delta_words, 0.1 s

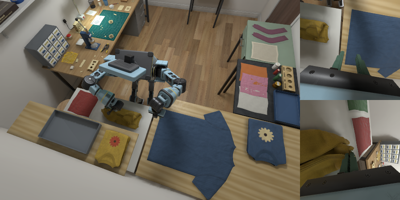R -499 1273 583, -73 64 24, -61 -77 22, 4. L -20 1053 397, 0 100 0, 92 0 -38, 36. Base. Camera 1382, -6 89 45, 100 7 0

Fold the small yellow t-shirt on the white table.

R right 0 tipleft 1 open 2 L right 0
